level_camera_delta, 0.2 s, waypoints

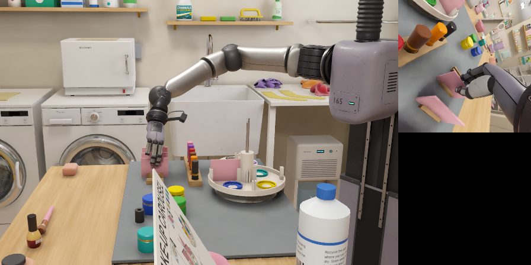R -129 423 1262, -17 98 -1, 9 0 -100, 5, tips 13 31 105, 20 48 106, 5 48 105, -8 34 55. Base. Camera 486, 0 26 97, 100 -1 0

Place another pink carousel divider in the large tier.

R500499500499499499495t500506500i500495500m500496500r500500500 B500500500
